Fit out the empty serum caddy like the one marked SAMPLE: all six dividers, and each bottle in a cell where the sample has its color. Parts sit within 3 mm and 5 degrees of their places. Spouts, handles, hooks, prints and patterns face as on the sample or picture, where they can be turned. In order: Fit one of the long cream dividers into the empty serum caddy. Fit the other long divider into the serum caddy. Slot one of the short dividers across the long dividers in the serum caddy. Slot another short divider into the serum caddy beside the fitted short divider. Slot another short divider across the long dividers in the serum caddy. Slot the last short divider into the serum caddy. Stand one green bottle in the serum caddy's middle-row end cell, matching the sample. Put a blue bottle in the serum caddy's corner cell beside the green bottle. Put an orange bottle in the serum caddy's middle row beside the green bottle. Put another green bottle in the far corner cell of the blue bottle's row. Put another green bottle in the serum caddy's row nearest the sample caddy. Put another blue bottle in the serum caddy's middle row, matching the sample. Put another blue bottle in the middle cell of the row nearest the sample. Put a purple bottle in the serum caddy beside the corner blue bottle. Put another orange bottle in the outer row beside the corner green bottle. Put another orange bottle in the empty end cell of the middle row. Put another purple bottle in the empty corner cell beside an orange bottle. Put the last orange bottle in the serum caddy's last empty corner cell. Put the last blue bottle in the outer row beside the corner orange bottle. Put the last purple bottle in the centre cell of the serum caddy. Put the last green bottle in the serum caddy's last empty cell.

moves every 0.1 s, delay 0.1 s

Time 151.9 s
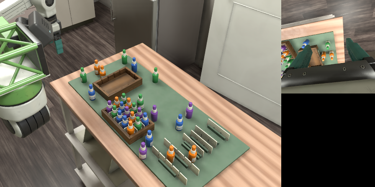C543 R404686530500600500437500578094e354638465

hold
R500498500
R500492500e500492500
R500484500e500484500
R500478499e500479500
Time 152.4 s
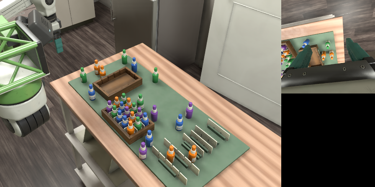C543 R404684530500600500437500578094e354637465

R500474499e500477500
R500473500e500476500
R500475500e500476500
R500478500e500477500
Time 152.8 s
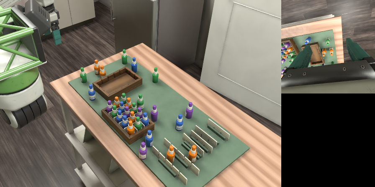C543 R404673530500600500437500578094e354628465

R500478500e500478500
R500478500e500479500
R500478500e500479500
R500479500e500479500
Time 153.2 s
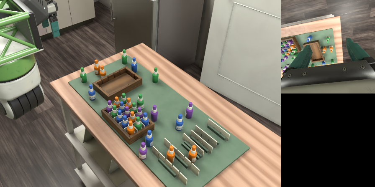C543 R404663530500600500437500578094e354618465

R500482500e499480500
R500488500e499484500
hold
hold
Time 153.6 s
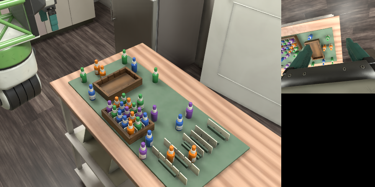C543 R404657530500600500437500578094e354610465

hold
hold
hold
B501500500
B505502500
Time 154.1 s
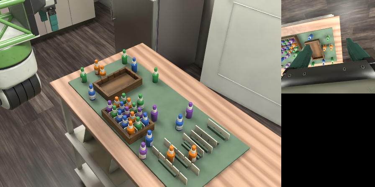C543 R404657530500600500437500578094e354609465

B512505500
B519508500
B525511500
B531513500
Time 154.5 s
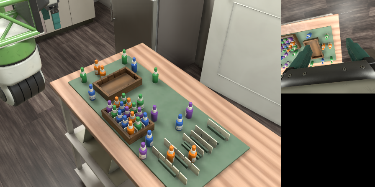C543 R406657535500600500437500578094e357609469

B535514500
B536515500
B537516500
B536515501
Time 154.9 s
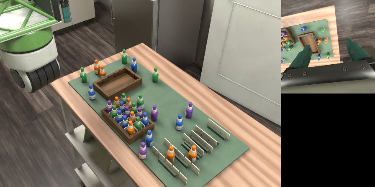C543 R414657549500600500437500578094e364609484

B534514501
B530513500
B525511500
B519508500
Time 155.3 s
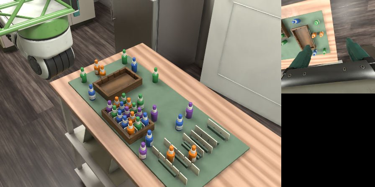C543 R422657563500600500437500578094e372609498

B511504500
hold
hold
hold
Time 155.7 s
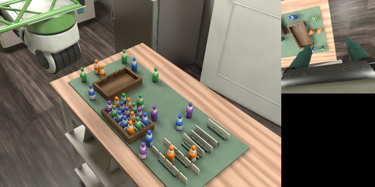C543 R424657569500600500437500578094e375609503

hold
hold
Re500508502
Re500515504
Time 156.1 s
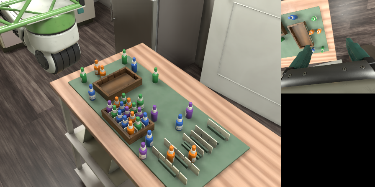C543 R424657568500600500437500578094e375609503

R500500500500500500460e500517504
R503502494500500500460e498508500
R508505487500500500460e496503497
R517510474500502500500e493503494
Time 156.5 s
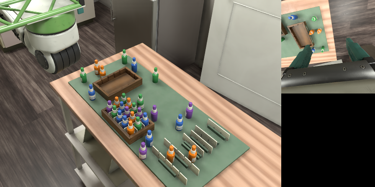C543 R425658568500600500437500578094e374615504

R525515462500503500460e492506493
R531517452500505500460e493509494
R534517448500507500460e494510496
R535516446499510500460e499510501
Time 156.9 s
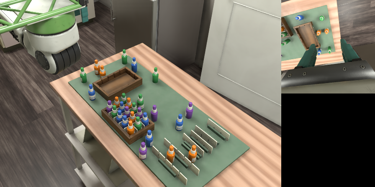C543 R435663553500600501441499580061e371617501

R536516445499512500466e503510505
R536515445499513499500e507508508
R536514445499515499500e514507513
R536513444499517500500e521517520
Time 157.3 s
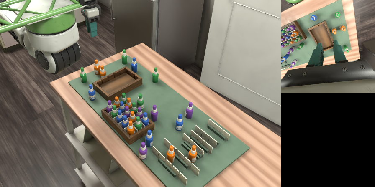C543 R450670530500600501454499589025e372621503

R500500500500500500500e500501500
Re489492490
hold
hold
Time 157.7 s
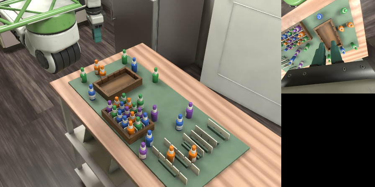C543 R453672525500600501459499591018e374621504

hold
hold
Re501505501
Re503516503
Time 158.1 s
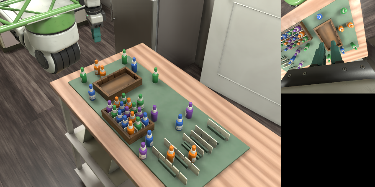C543 R453672524500600501460500591018e374622504

Re504524504
Re503522503
hold
hold
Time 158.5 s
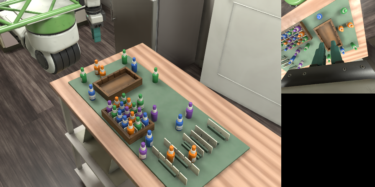C543 R453672524500600500460500591018e375630505

R504502493e501491501
R510506484500501500500e502486503
R520510470500503500500e511494510
R527514458500506500500e523514518
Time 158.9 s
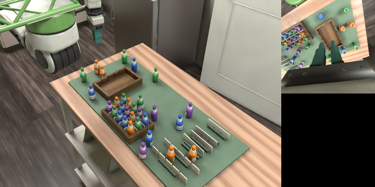C543 R455673521500600501460500592018e375627506

R533515450500509500500e534532525
R535514447500511500500e546535529
R536514445500514500500e556525530
R536514445499517500500e563513529
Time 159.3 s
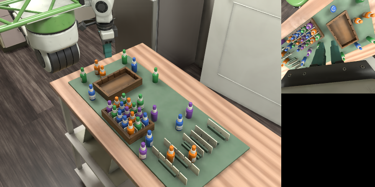C543 R469679502500600501471499596018e389637516

R536512445499518500500
R536513445500518500500e582500522
R536513445500519500500e589496515
R535513444499519500500e591500506
